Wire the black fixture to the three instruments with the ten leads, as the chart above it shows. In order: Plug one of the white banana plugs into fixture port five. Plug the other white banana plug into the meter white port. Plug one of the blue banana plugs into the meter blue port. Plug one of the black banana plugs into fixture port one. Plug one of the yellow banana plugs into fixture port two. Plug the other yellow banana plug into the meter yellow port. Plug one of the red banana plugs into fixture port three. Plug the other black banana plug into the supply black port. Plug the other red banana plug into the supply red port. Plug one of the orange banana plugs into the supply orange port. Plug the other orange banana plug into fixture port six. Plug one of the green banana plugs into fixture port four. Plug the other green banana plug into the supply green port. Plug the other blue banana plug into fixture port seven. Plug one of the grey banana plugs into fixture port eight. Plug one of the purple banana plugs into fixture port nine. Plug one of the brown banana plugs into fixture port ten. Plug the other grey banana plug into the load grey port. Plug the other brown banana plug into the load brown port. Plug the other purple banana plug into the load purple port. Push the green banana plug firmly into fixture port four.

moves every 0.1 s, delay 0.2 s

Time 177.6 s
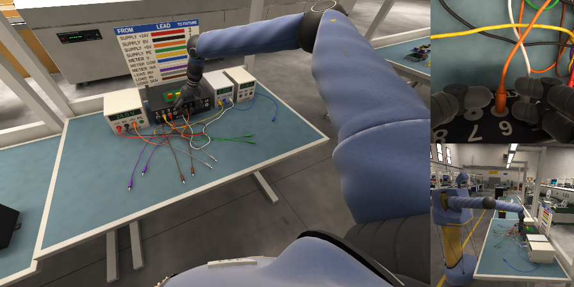C548 R458646444473596499412474460023t500476659i515522661m485522660e571533389 E485548

R515478490500504499500
R524474485500509498500
R534476480500516497500
R542483477500521496500e539491489
R546491476500526495500e537494489
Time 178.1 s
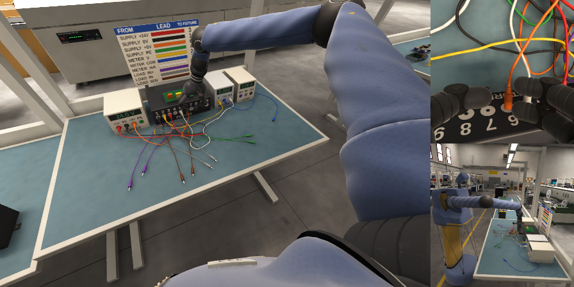C548 R468636439475597503407477473022t500477659i515521661m485522660e584528386 E485548

R546495477500529494500e534496489
R546498477499531494500e529499490
R547500477497533493500e524498491
R547499477496535493500e516487491
R547499477496536493500e513475489
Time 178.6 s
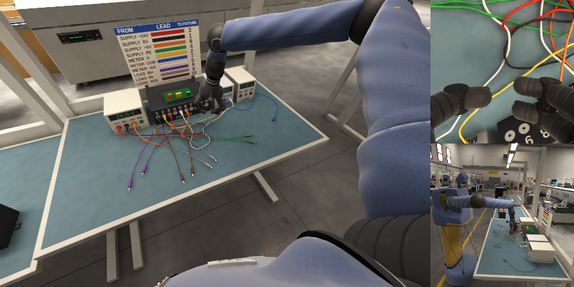C548 R496634426490599512406487531022t500477659i515521661m485522660e602525380 E485548

R547499477496536494500e512474488
R548498477495535494500e514480488
R549500478494533495500e517483487
R548502479494532496500e522493487
R544511480494530497500e526508489
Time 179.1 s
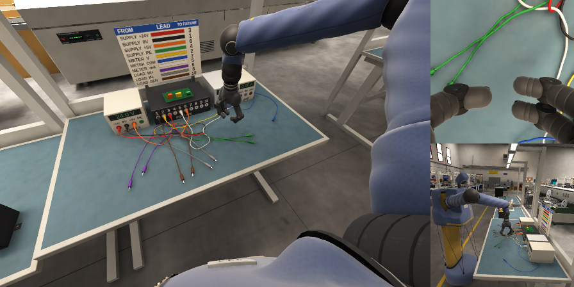C548 R519634416504600506438497578022t500477659i515521661m485522660e611513373 E485548

R539522482494526498500e525519492
R527530487495520498500e515522498
R515532492497515498500e506522503
R505526496498509499500e500518505
R500517498499504500500
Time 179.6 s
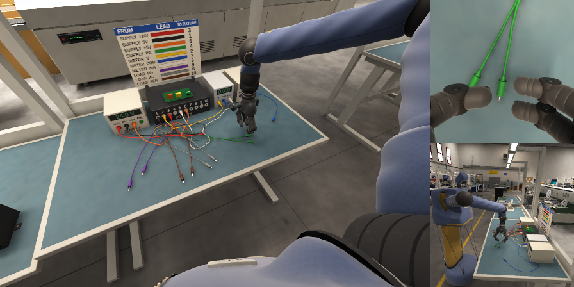C548 R537648408507600494479507597022t500477659i515521661m485522660e621521370 E485548

R499507499
R500502498
hold
hold
hold
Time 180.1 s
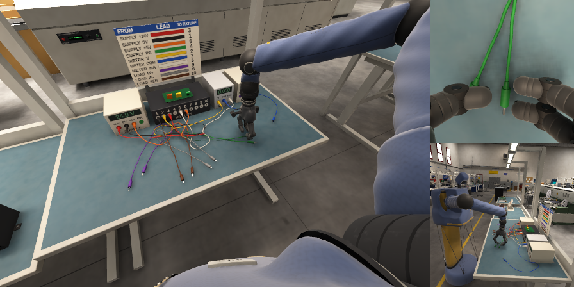C548 R537652408507600494480508598022t500477659i515521661m485522660e621524371 E485548

hold
R499498499
R499497499
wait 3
R499505500501501499500
R499510502
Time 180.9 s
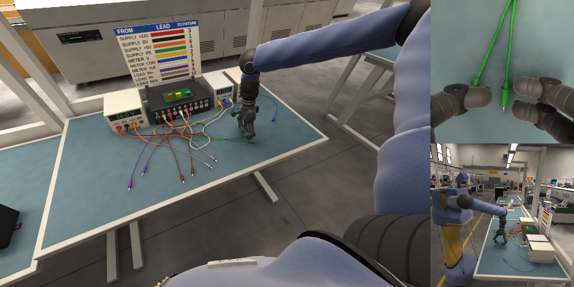C548 R537652408507600494480508598022t500477659i515521661m485522660e621524370 E485548

R499512501
R499511500500501500500
R500507498
hold
R499498499
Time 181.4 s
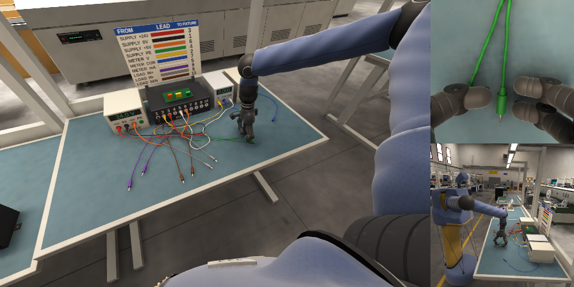C548 R537658408508600494482507598022t500477659i515521661m485522660e620527372 E485548

hold
hold
hold
hold
hold
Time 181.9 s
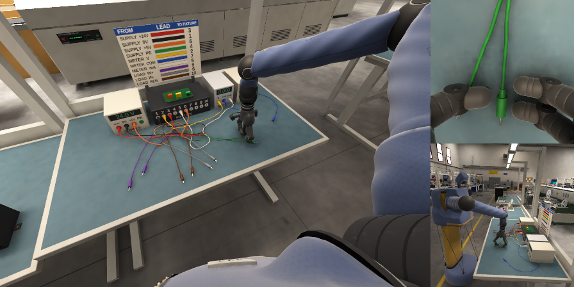C548 R537658409508600494482507598022t500477659i515521661m485522660e620527372 E485548

Rt500502500i500497500m500497500
R498498499t500505500i500494500m500495500
Rm500495500
Rt500504500i500494499m500495499
Rt500503500i500494499m500495499
Rt500503500i500495500m500495500
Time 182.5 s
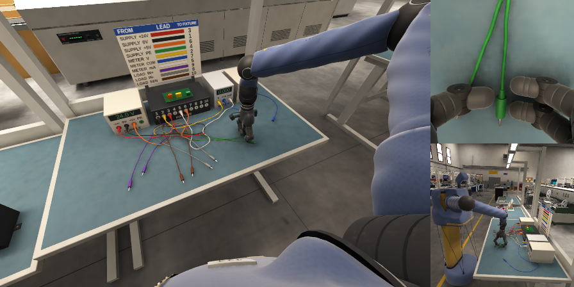C548 R537658409508600494482507598012t500482659i515515660m485517660e620527372 E485548

Rt500503500i500495500m500495500
Rt500504500i500495500m500495500
Rt500499500i500499500m500499500
Rt500506496i500496497m500495497
Rt500512491i500492494m500490493
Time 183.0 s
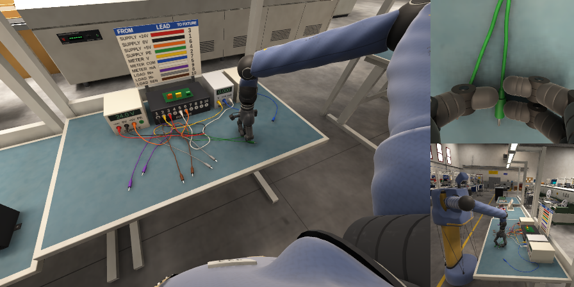C548 R537658409508600494482507598003t500485659i515509660m485512661e620527372 E485548

Rt500519488i500486492m500484491
hold
hold
Rt500518488i500488493m500482490
R500498499t500519488
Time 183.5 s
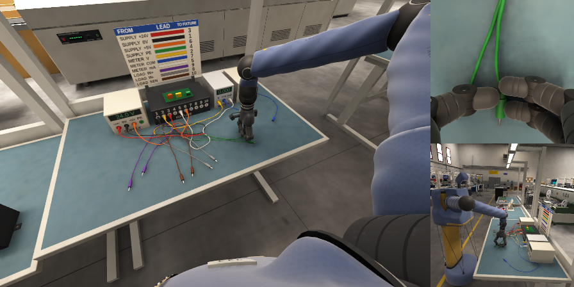C548 R537658409508600494482507598001t500486659i515505659m485513661e620527372 E485548

R500492499m500481490
R499483499500499500500e502491497
R498468499501495500500e503482494
R497455498501490500500t500519486i500487492m500480489e503477492
R490449499500485500500e498474494
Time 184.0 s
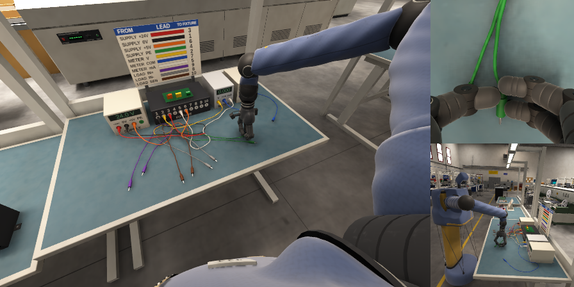C548 R537653409508600495481507598000t500486660i515505659m485513662e620522370 E485548

R480450500500481500500e487473499
R465462502500477499500e473474507
R453476502501475500500e456469511
R445488503501472500500t500517489m500477486e449471513
R444494502501471500500e451482514
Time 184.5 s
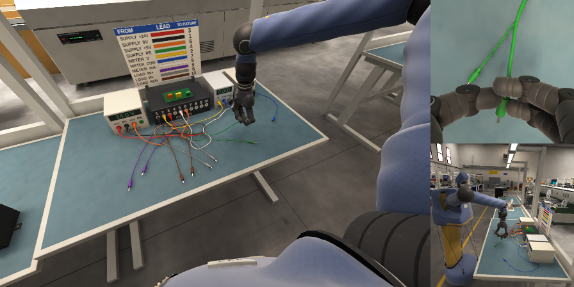C548 R526630409508600499449505586000t500489657i515499656m485515664e610507371 E485548

R444498502501470501500t500513492i500491496m500490494e454492514
R445499502500469502500
R464499501500479501500t500510494i500495498m500493496
R486499500t500508496i500497499m500496497
Ri500497499
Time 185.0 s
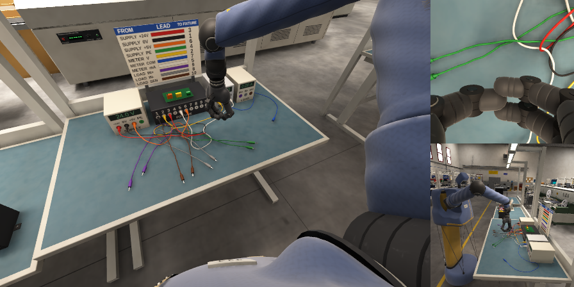C548 R497628411507600504411504546000t500493656i515501656m485502658e586500378 E485548

hold
Rt500504497i500499500m500497498
Rt500502499i500501501m500499499
Rt500500499i500502501m500500499
Rt500498500i500503502m500502500
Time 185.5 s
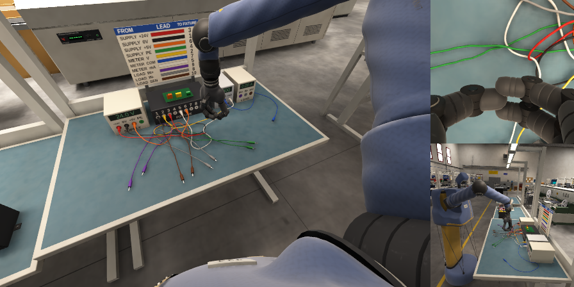C548 R496628411506600504411504546000t500493657i515503657m485504659e586500378 E485548

Rt500497501i500504503m500502501
Ri500504502m500502500
Rt500498500i500504501m500502500
Rt500494501i500507501m500507501
Rt500488501i500513501m500513501
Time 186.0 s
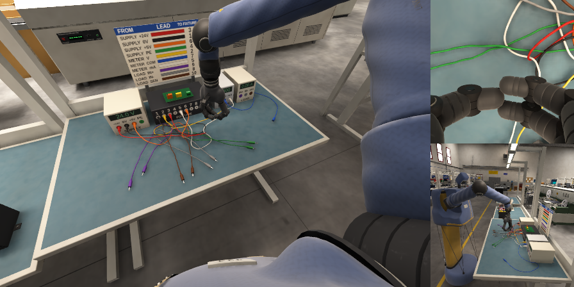C548 R496628411506600504411504546000t500490658i515507659m485506659e587500378 E485548

Rt500487501i500514501m500514501
Rm500510500
Rt500496500i500505500
Ri500501500
Rt500501500
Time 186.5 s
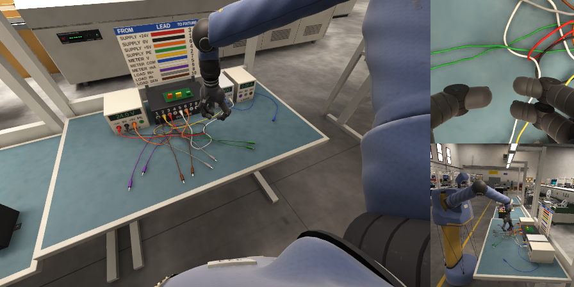C548 R496629411506600504411504546024t500476658i515522660m485522660e587500378 E485548

R502499497
R508499494
R514500491500494500500
R519501488500483500500
R519502487500472501500e525499491
R517503488500463502500e526499490
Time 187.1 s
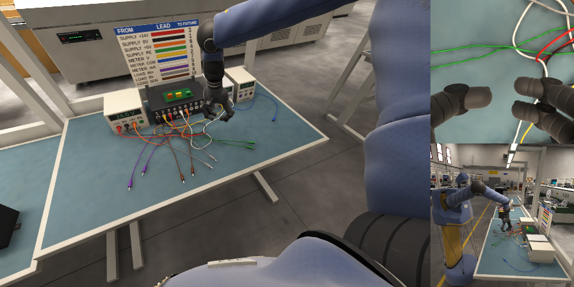C548 R503629408505600505405503530022t500477659i515522660m485522660e593500376 E485548

R515503490500458502500e526500490
R513503491500457501500e531515494
R512502492499457501500e531521495
R512503492499458501500e527514493
R511503493499458501500e521505492
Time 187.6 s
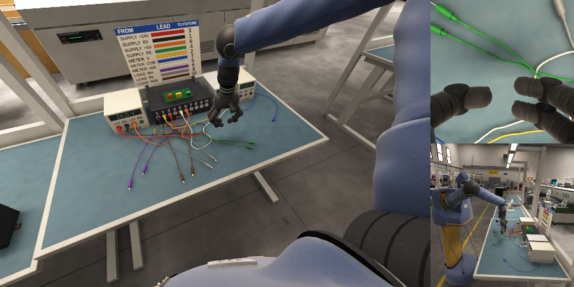C548 R510631404498600506407501462022t500477659i515522660m485522660e608503371 E485548

R510502493499457501500e517501492
R509502493498457501500e515500493
R509502493498457501500e514508496
R509502494499457501500e515517498
R510503495499457500500e513519500
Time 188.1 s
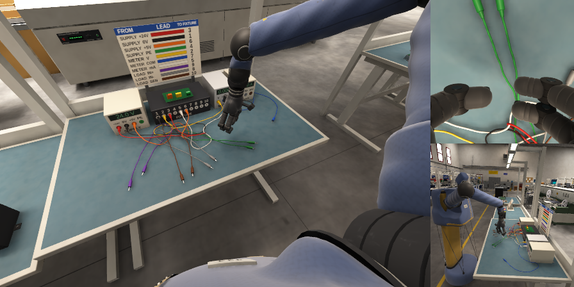C548 R516634401493600500462498408022t500477659i515522660m485522660e616505368 E485548

R509503494498457500500e509519502
R508502494498457499500e503512503
R508502494499458499500e497501502
R508501494499457499500e494493501
R509502493498457499500e492492502
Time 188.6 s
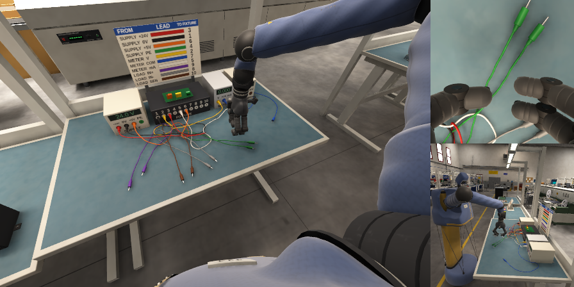C548 R521636398496600493539495408022t500477659i515522660m485522660e619510368 E485548

R508503493499457499500e490491502
R508503494499457498500
R508503494499457498500
R508503493499458498500
R509504493500458499500e493492500
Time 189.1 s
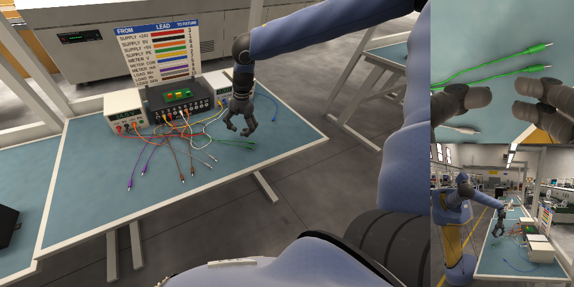C548 R526638395505599491593492464022t500477659i515522660m485522660e614505369 E485548

R509505493500457499500e499501501
R508505493501457498500e506510502
R509506493501457498500
R509507493501457498500
R508509492501458499500
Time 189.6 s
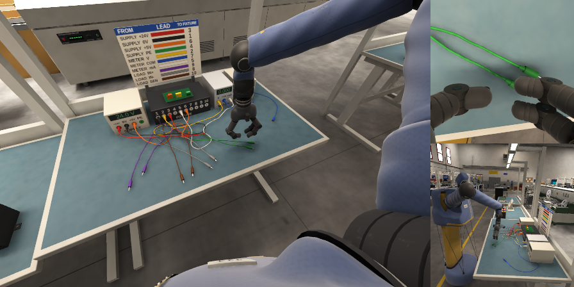C548 R532642392513599500587489548022t500477659i515522660m485522660e613505369 E485548

R507511492501458499500
R507513493501460499500e516519498
R505514495501465499500e518524499
R504513497501475500500
R501511498501486500500
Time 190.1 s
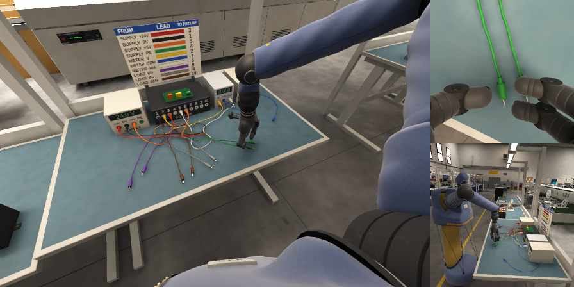C548 R535648390511599510539487591022t500477659i515522660m485522660e619511368 E485548

R499508498500494500500
hold
hold
hold
hold
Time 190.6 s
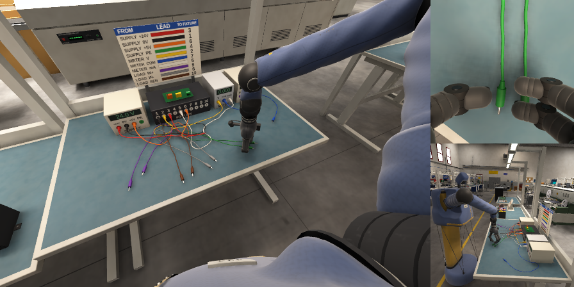C548 R536652389510599511526487596022t500477659i515522660m485522660e620514369 E485548

hold
R500499499
R500499498
hold
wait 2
R499500499501500500500
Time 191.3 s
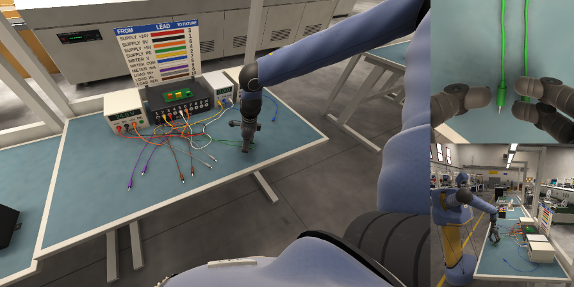C548 R536652389510599511527487595022t500477659i515522660m485522660e620514368 E485548

R499502500503501499500
R499503500505502499500
R499504501505501499500
R499504500504501499500
R499504499
R499504499501500499500
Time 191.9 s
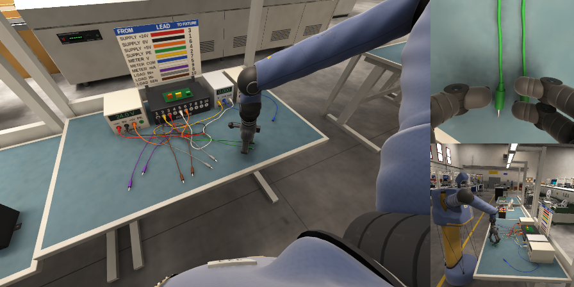C548 R536655390511598517528481594022t500477659i515522660m485522660e618515370 E485548

R499504499
R499504499
R500505498
R500505498
R499504499
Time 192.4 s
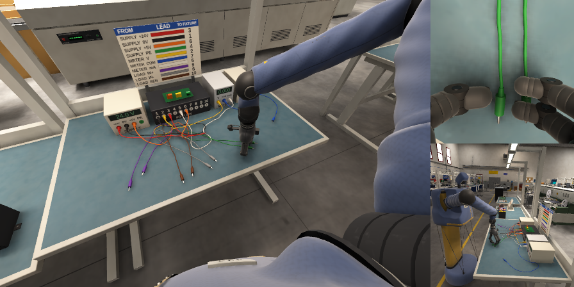C548 R536658390512598518528479594022t500477658i515522660m485522660e616517372 E485548

R499498499t500499501
hold
hold
hold
hold
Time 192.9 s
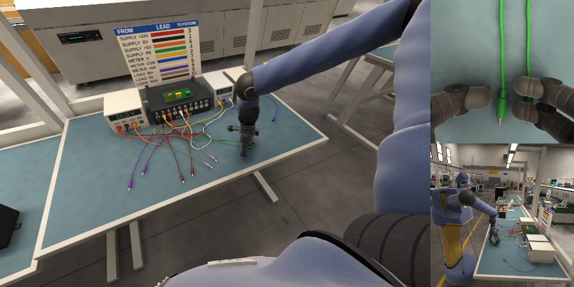C548 R536658390512598518528480594022t500478658i515522660m485522660e617517372 E485548

hold
R500499499t500504500i500495500m500495500
R501499499
Rt500504500i500495500m500495500
Rt500503500i500495500m500495500
Rt500503500i500495500m500495500
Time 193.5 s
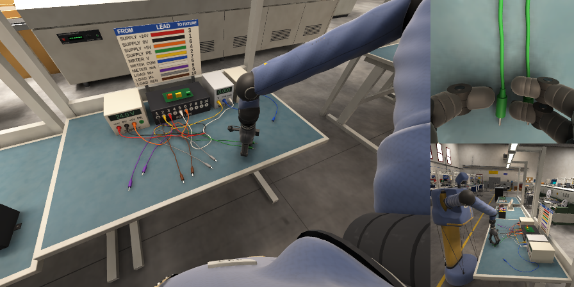C548 R536658390512598518528479594014t500481658i515518660m485517660e617517371 E485548

Rt500503500i500495500m500495500
Rt500503500i500495500m500495500
Rt500504500i500495500m500498500
Rt500499500i500495500m500500499
Rt500505496i500496497m500494496
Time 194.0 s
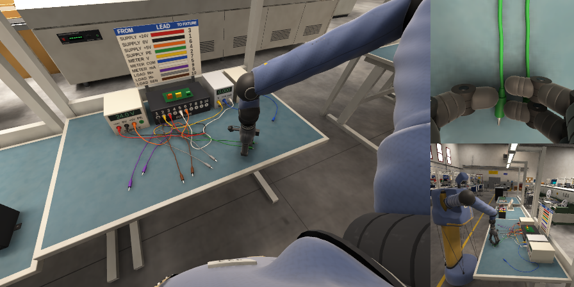C548 R536658390512598518528479594004t500485659i515510660m485513661e617517371 E485548

Rt500513492i500491494m500487494
Rt500519488i500487491m500483491
hold
Ri500488493
R499497499t500518487m500482490
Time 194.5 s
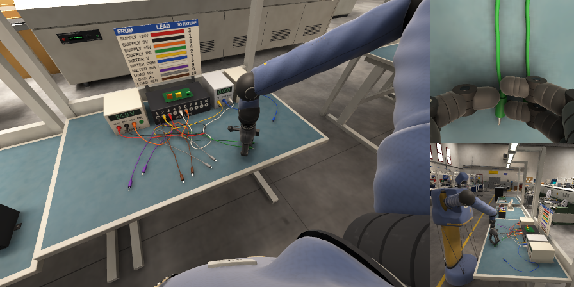C548 R536658390512598518528479594001t500486659i515506658m485513661e617517372 E485548

R499489499
R499479499500503500500t500519487i500489493
R499466499500512500500
R496455500499522500500e498475493
R489450503498532501500e488470495
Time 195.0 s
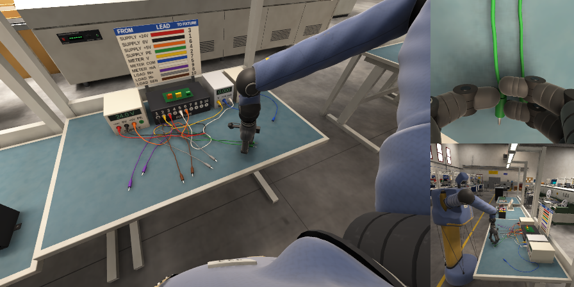C548 R536648390514598517539479590000t500486659i515506658m485513661e618513369 E485548

R480452507498540501500
R470463510498544501500e467475506
R463476512498545501500e457476510
R460488512499545501500e460490513
R460495512500545502500e469507515
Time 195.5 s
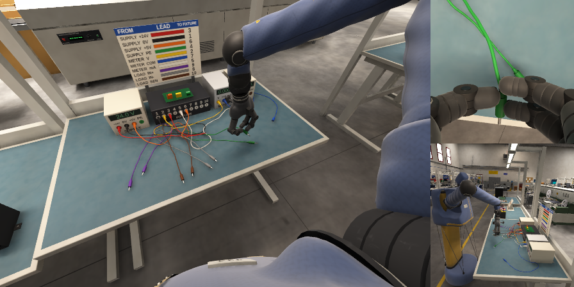C548 R525630394517598502587483547000t500486659i515506658m485513661e604498370 E485548

R462499511500544502500e478516515
R464499510500544503500e484515512
R464499509501544503500e488518511
R464498510502544502500e492518510
R465499509502544502500e492520510
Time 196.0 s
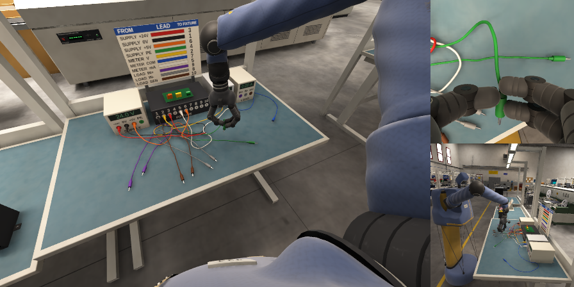C548 R504628400510599490594487467000t500486659i515506658m485513661e592503377 E485548

R464499509502544502500e494520509
R465499509502544502500e494518508
R465499509503544502500
R464498509503544501500
R463499509503545501500
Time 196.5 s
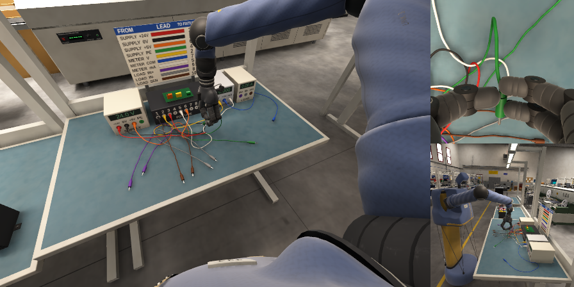C548 R486628405498599489541491409000t500486659i515505658m485513661e586511382 E485548

R461499509504545501500e481513508
R461500510504544500500
R459502512503544500500
R459509515503544500500e462513509
R462518519503544499500e456504506
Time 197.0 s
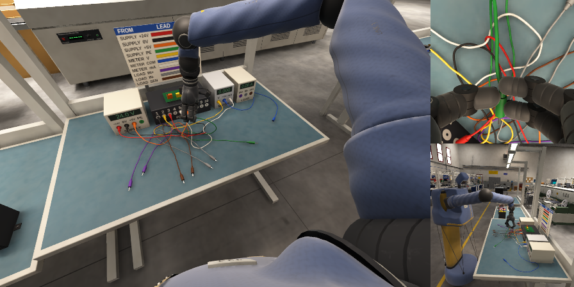C548 R463630413493600499453496412000t500486659i515505658m485513661e573518387 E485548

R466525522503542499500e455511506
R474529523502535499500e463523507
R484529520502526499500e473526506
R492522514502515500500
R496513508501507500500
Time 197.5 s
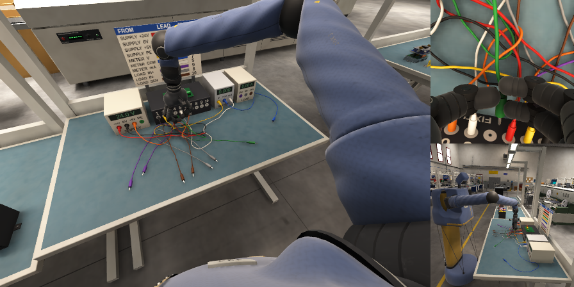C548 R450643423497600504411499454000t500486659i515505658m485513661e553526390 E485548

R499504503501502500500
R499500500
hold
hold
R500499500
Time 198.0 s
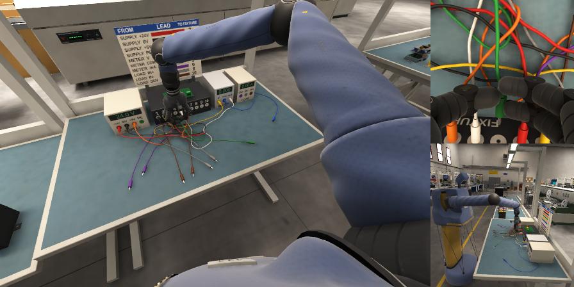C548 R449646426497600506409500459000t500486659i515505658m485513661e550529390 E485548

R499499502
R498499503501499500500
R497499504
R497499504501499500500
R497499504501499501500
R497499504501499501500
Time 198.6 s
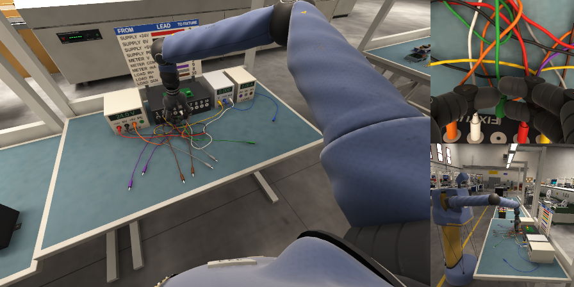C548 R448646428497600507409500458000t500486659i515505658m485513661e549529390 E485548

R498499504501499500500
R497499504501499500500
R497499504
R497499504
R497499504
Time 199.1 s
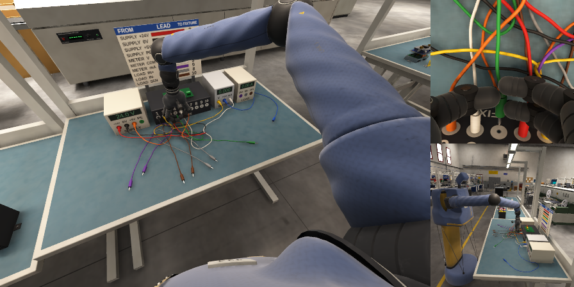C548 R447647431496600508410500457000t500486659i515505658m485513661e548529390 E485548

R497499504
R497499504
R497499504
R497499503
hold
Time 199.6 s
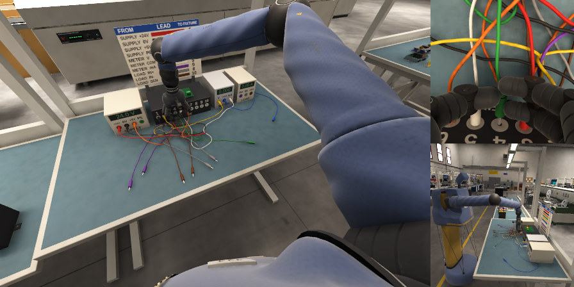C548 R446646434496600508410500456000t500486659i515505658m485513661e547530391 E485548

R499500499
hold
hold
hold
hold
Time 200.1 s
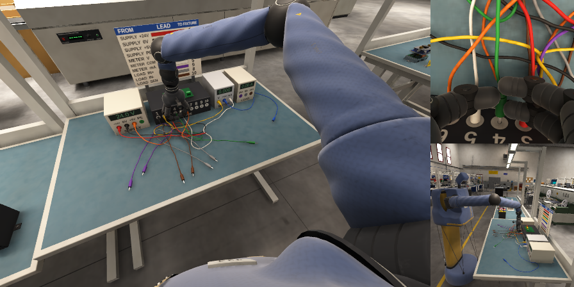C548 R445646434495600508410499456000t500486659i515505658m485512661e547530390 E485548

hold
R498500502
R496500505
R495500508
R494501509
R494501510
R495501511
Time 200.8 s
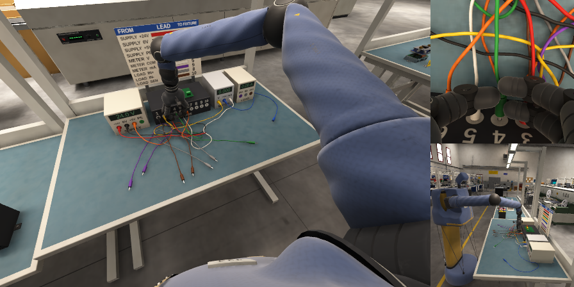C548 R444646436495600507410499456000t500486660i515505658m485512661e545530391 E485548

R495501511
R496501509
R498501505
R499501502t500520486i500489494m500481490
R499501501
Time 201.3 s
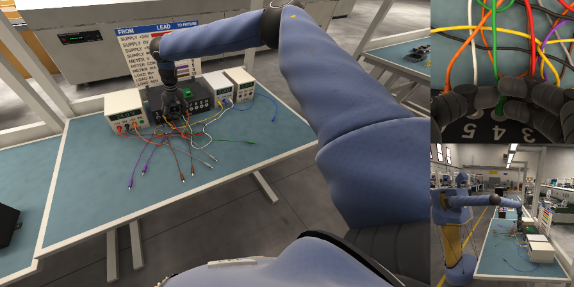C548 R444646437496600508410499457000t500486660i515505658m485512661e544531392 E485548

R499501501
hold
hold
R498501505
R496501507
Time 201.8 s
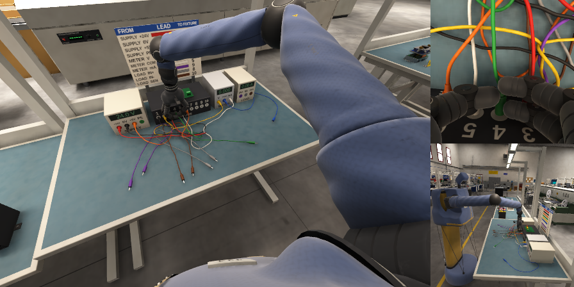C548 R444646437495600508410499457000t500486660i515505659m485512661e545531391 E485548

R496501509
R495502510
Rt500520485i500488492m500480488
R496502508
R498502503
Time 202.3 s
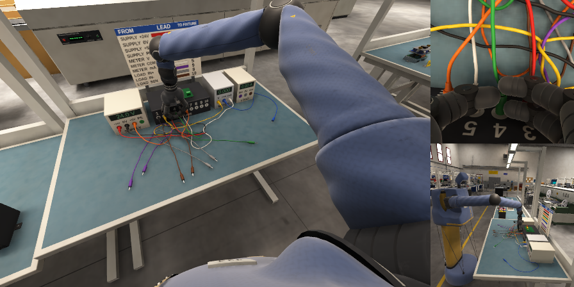C548 R443646438496600508410500457000t500486660i515505659m485513662e543531392 E485548

R500502499
R501502498
hold
hold
R500498498500500500500
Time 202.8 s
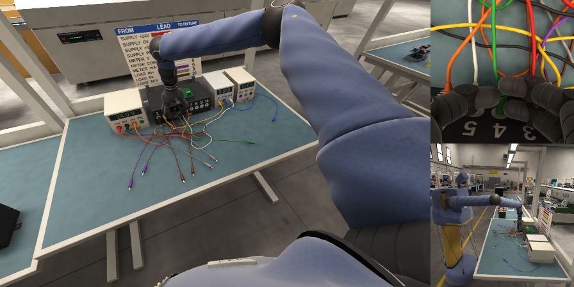C548 R444646437496600508410500457000t500486660i515505659m485513662e545531391 E485548

hold
R500498498
hold
Rt500519487i500489493m500481489
Rt500510492i500498496m500490492
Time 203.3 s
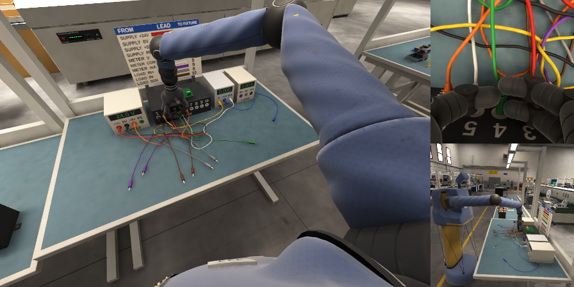C548 R444646436495600508409499458000t500486661i515505659m485513662e545530390 E485548

Rt500498496i500510500m500502496
Rt500491499i500516501m500509498
Rt500489500i500515501m500509499
Rt500492501i500509501
Ri500503500m500503500
hold
